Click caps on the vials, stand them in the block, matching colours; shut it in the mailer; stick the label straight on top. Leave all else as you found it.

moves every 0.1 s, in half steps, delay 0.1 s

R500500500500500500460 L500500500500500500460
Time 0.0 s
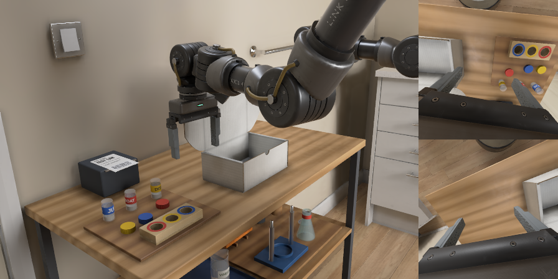C518 R577576555500600500424500435110e631529499 L493578478500600500424500435110e540532416

R506502497504500504460 L504502490501500501460
R513502493513500510460 L508504474503500503460
R528506485523500519460 L517508447507500507460
R542506477534500531463 L524510423511500508463
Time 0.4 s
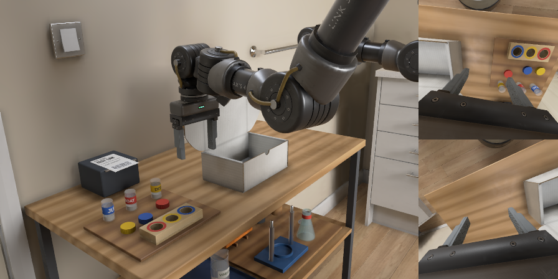C518 R578577555497600503424500435086e634531497 L494579477499600501424500435083e541533414

R553508471543500536500 L529514403514500511500
R559506468549500542500 L532516395516500512500
R557504469549500542500 L532518395514500514500
R556504471547500540500 L531518399513500513500
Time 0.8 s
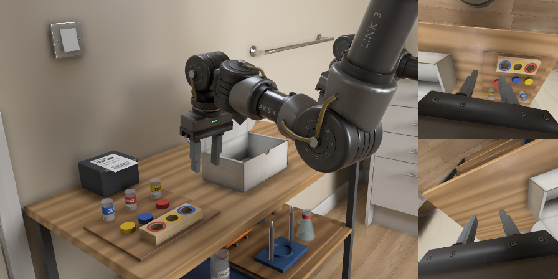C518 R588578549472591532424500435049e653544480 L500581457491599511424500435046e552543396

R546502475542500535500 L525516413512500511500
R536500480533500526500 L519512435509500508500
R522500488520500517500 L512508462
L504504484501500501500
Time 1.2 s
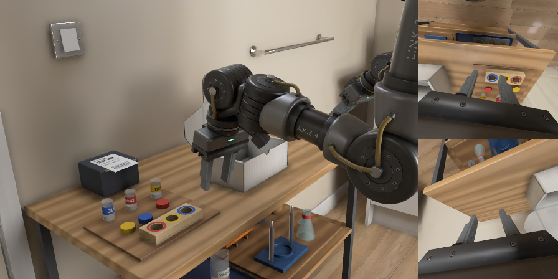C518 R596578545456574551424500435049e671548459 L504584443485597518424500435046e566548380

R501502501
hold
hold
B502500500
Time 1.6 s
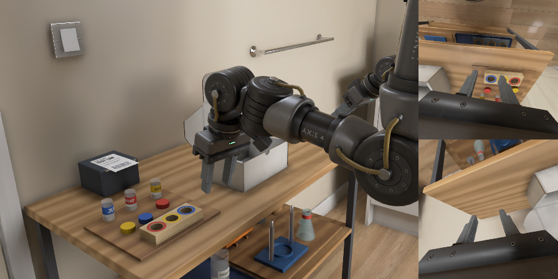C518 R597578545454571554424500435049e674548456 L505584441484597518424500435046e569548379

B511500497
B526500494
B540500490
B547500489
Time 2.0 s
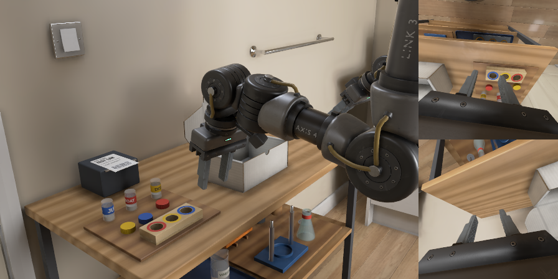C518 R596578547454570554424500436049e671548460 L503583444484597519423500436046e565548383

B542500490
B529500493
hold
hold
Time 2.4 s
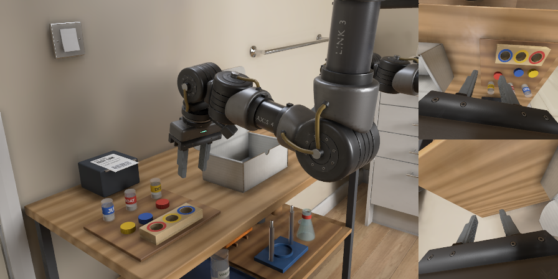C518 R587580564456571555422500438049e661548472 L491585464486597518422500438046e554548398

hold
hold
hold
hold
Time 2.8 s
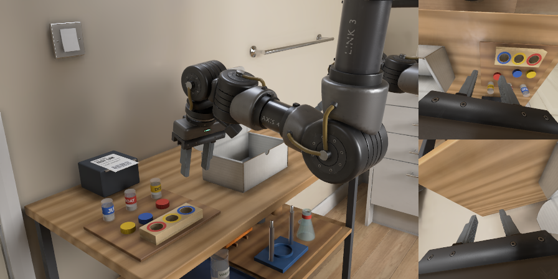C518 R589578562456571555422500438049e662548472 L493584462485597519422500438046e554548398

hold
hold
hold
hold
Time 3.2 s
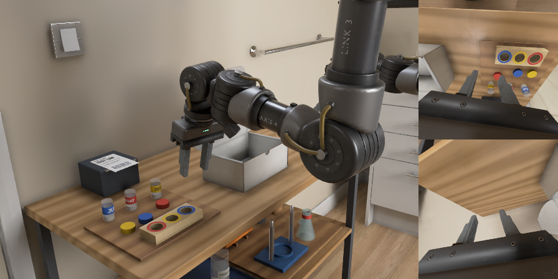C518 R589578562456571555422500438049e661548472 L492584462485597519422500438046e554548398

hold
L484504496496510499500
L467506488491520497500
L443508478486536495500
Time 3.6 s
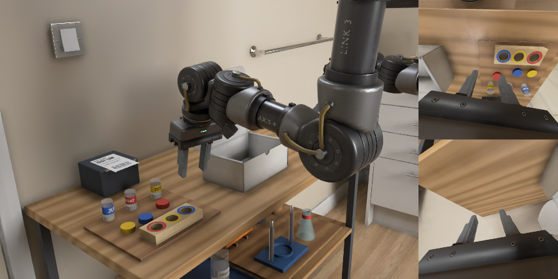C518 R588579562456571555422500438049e661548472 L491585462486597518419499441046e554548398

L422512472481548493500
L406516468479556490500
L402520466477558492500
L412538468480552492500
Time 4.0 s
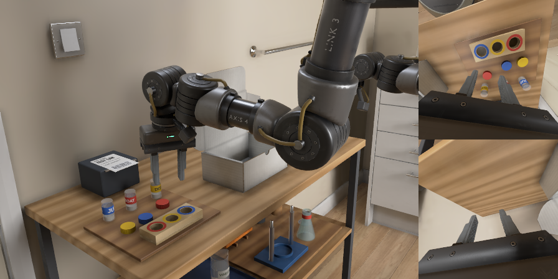C518 R589578562456571555422500438049e662548472 L476587456495599509405499469046e545546408

L430556472483542495500
L462562482490524496500
L484552493
L500532500
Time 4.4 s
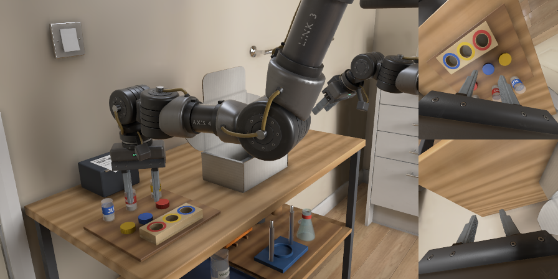C518 R588578562456571555422500438049e661548472 L464598452501600500400501493046e530542411

hold
hold
hold
hold
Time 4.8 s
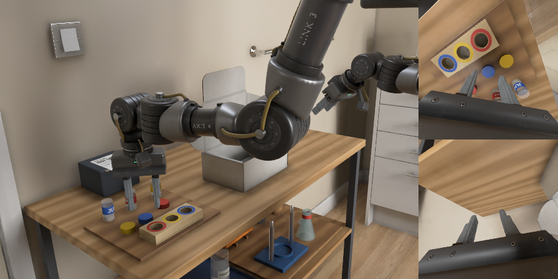C518 R589578562456571555422500438049e661548472 L464600452500600500400500493046e529542410

L499514499
L499530499501500501500
L500540497
L501538499
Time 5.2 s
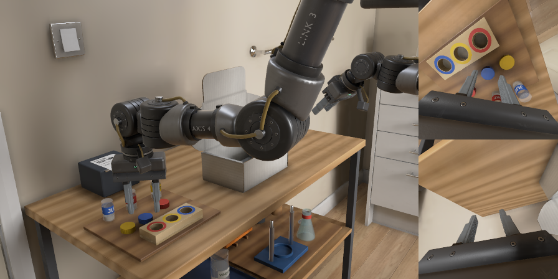C518 R588578562456571555422500438049e661548472 L464604452500600500400500493046e529542410

L500524500
L500510500
hold
L500500500499500501460
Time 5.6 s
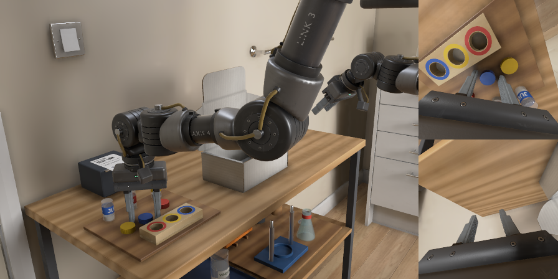C518 R588578562456571555422500438049e661548472 L464608451500600500400500493046e529542409

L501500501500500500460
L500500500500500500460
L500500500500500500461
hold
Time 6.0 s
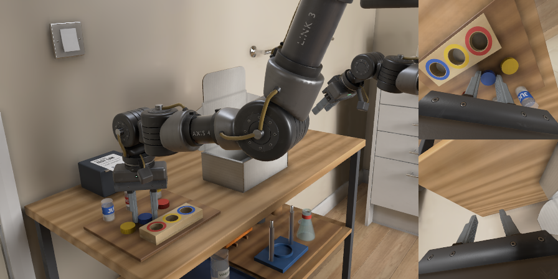C518 R588578562456571555422500438049e661548472 L464608451500600500400500493031e529542409

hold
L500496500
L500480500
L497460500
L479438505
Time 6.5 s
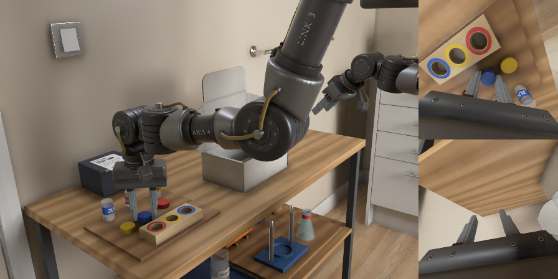C518 R588578562456571555422500438049e661548472 L464606451499600500400499493031e529542409

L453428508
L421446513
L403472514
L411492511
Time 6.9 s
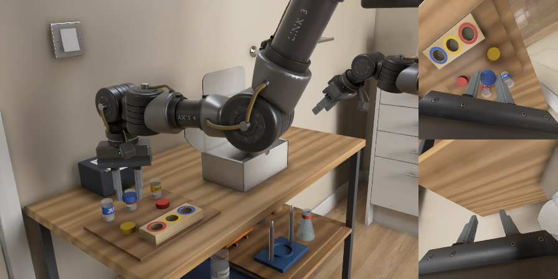C518 R589578562456571555422500438049e661548472 L454595453499600500400499493032e523540413

L434498508
L468500505
hold
L500498500
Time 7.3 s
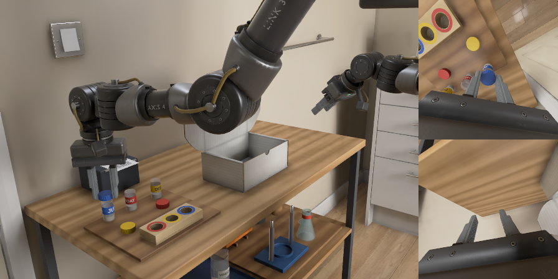C518 R588578562456571555422500438049e661548472 L443595455500600500400500493031e510532417

hold
hold
L500504500
L501508499
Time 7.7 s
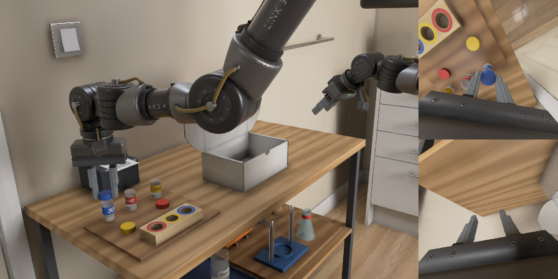C518 R588578562456571555422500438049e661548472 L443594455499600500400499493031e510532417

L501512499
L501518499
L500524500
L500530500
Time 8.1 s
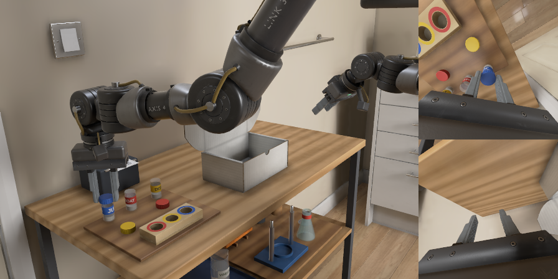C518 R589578562456571555422500438049e661548472 L443597454500600500400500493031e510532416

L500532500
L501538499
L501540499500500497500
L499534499
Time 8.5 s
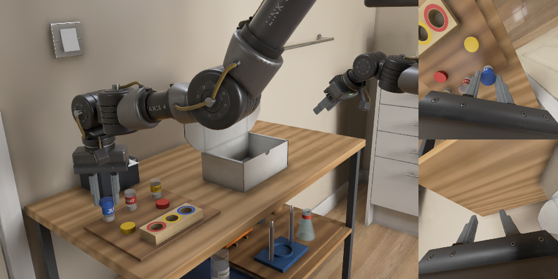C518 R590578562456570555422500438049e661548472 L443599454499600500400499493032e509531417

L501514499
L501492499
L503474497
L510454498
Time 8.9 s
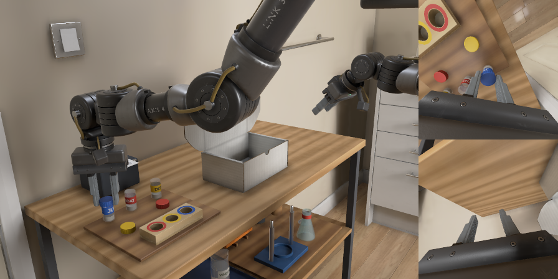C518 R588579562456571555422500438049e662548472 L443598454500600500400500493031e509532417

L535440498
L566438497
L596458496
L613482492
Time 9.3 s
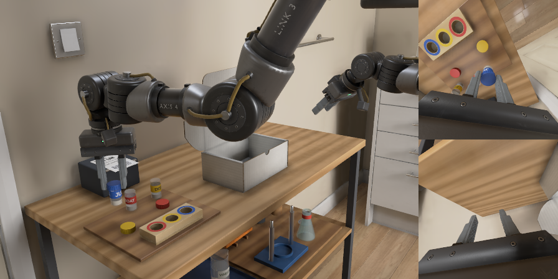C518 R589578562456571555422500438049e661548472 L451587454500600500400500493031e516536416

L622498492
L627502492
L623502494
L612506494
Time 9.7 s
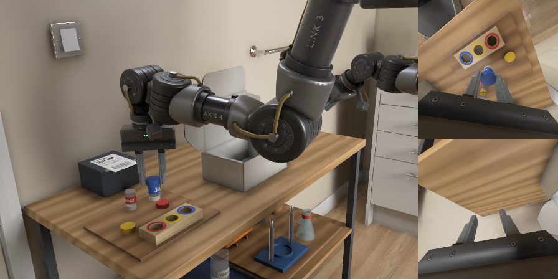C518 R588578562456571555422500438049e661548472 L473586453500600500400500493031e535544411

L581520494
L545532496
L517526500
L504512501
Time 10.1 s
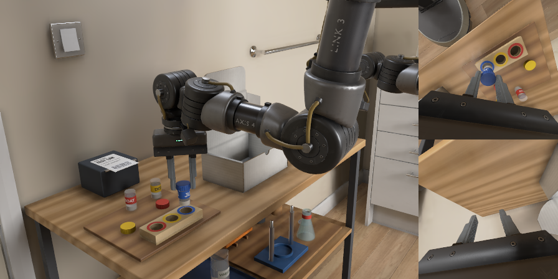C518 R589578562456571555422500438049e661548472 L487589452500600500400500493031e547547405

hold
L500500500
hold
L501502499
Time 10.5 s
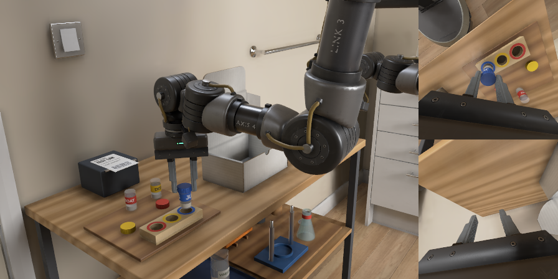C518 R588578562456571555422500438049e661548472 L487591452500600500400500493031e548547405

L501506499
L501512499
L500520500500500503500
L500526500
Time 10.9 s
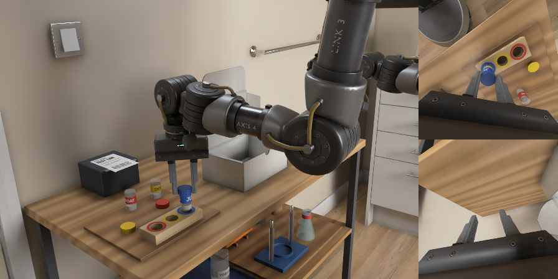C518 R588578562456571555422500438049e661548472 L487592452500600500400500493031e548547405

L501528499
L500520497500500500515
hold
hold
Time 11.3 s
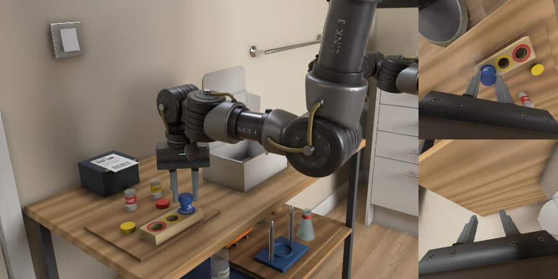C518 R588578562456571555422500438049e661548472 L488597452499600500400499493032e548547403

L499500501
hold
hold
L500490500
L500472500
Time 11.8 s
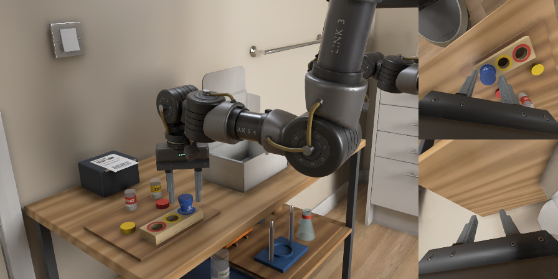C518 R588578562456571555422500438049e661548472 L487597452499600500400499493046e548547403

L490456510
L474450527
L453458552
L432476573
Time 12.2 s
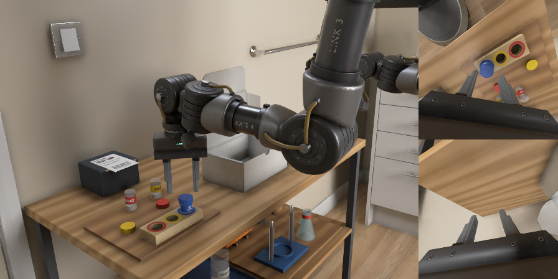C518 R589578562456571555422500438049e661548472 L485590454499600500400499493046e546546406

L429508573
L444544558
L471564530
L490560513
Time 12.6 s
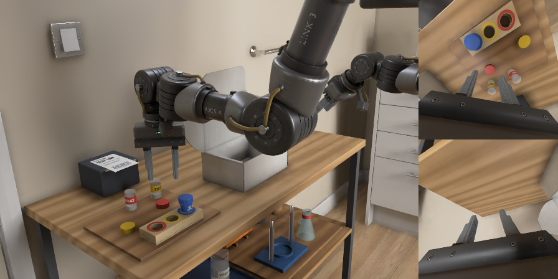C518 R588579562456571555422500438049e662548472 L473591467500600500400500493046e532542416

L499544501
hold
L500508500
hold
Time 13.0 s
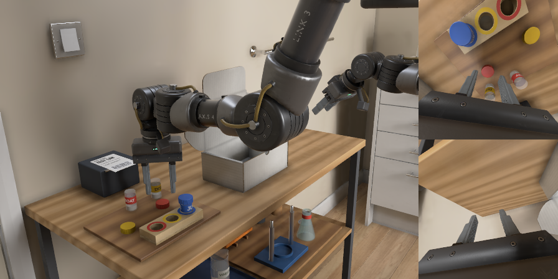C518 R589578562456571555422500438049e661548472 L472600468499600500400499493046e529541416

hold
L503516500
L504532499500500497500
L504542499
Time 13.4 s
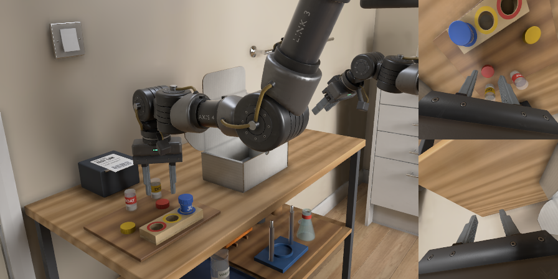C518 R588578562456571555422500438049e661548472 L472600468499600500400499493046e529541416

L501540501
L500526500
L500512500
hold
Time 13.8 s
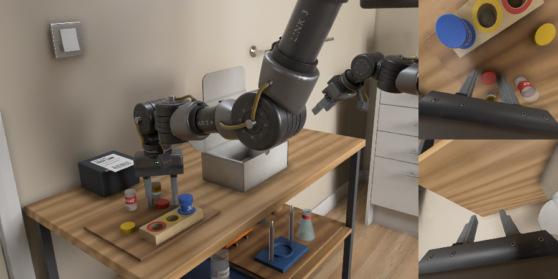C518 R588578562456571555422500438049e661548472 L472608468501600500400501493046e528541416

L501500501500500500460
L500500500500500500460
L500500500500500500460
L500500500500500500468
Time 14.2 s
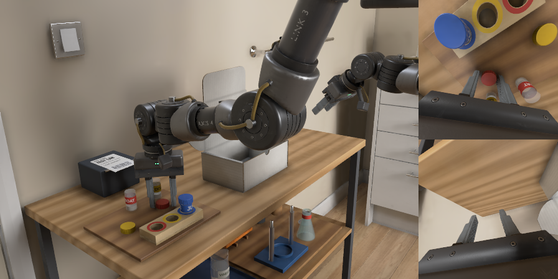C518 R589578562456571555422500438049e661548472 L472608468501600500400501493039e528541416

L500496500
L500480500
L497460500
L484436499
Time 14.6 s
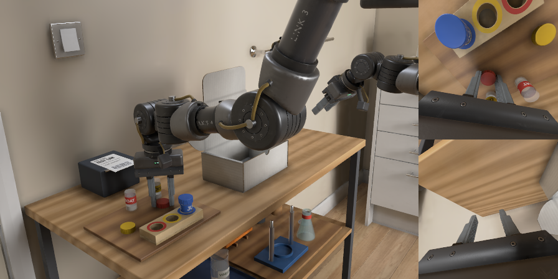C518 R588578562456571555422500438049e661548472 L472608468501600500400501493031e529541416

L466422495
L433436491
L414468489500500500500
L419496492
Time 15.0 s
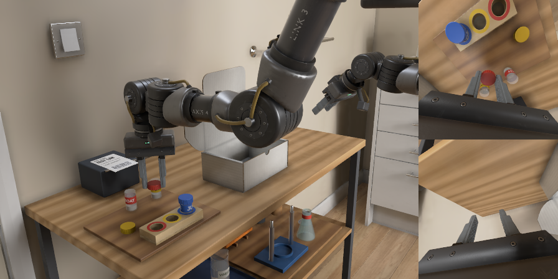C518 R589578562456571555422500438049e661548472 L466594467500600500400500493031e526539418

L442508494
L470508496
hold
hold
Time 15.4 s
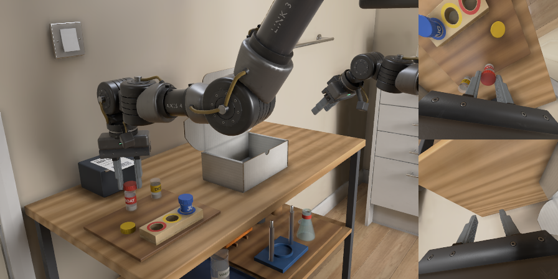C518 R588578562456571555422500438049e661548472 L454595466501600500400501493031e516534421

hold
hold
L500504500
L500508497
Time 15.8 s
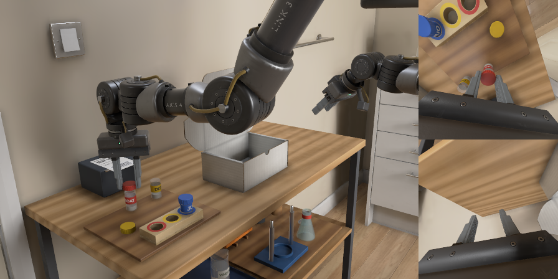C518 R589578562456571555422500438049e661548472 L454594466500600500400500493031e516534420

L501512499
L501518499
L500524500
L500532500
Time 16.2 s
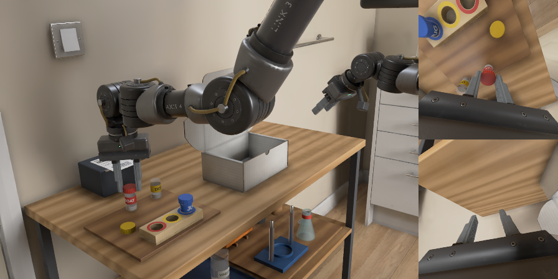C518 R589578562456571555422500438049e661548472 L454596466500600500400500493031e516534420

L499532499
L501536499
L500538497
L500534497
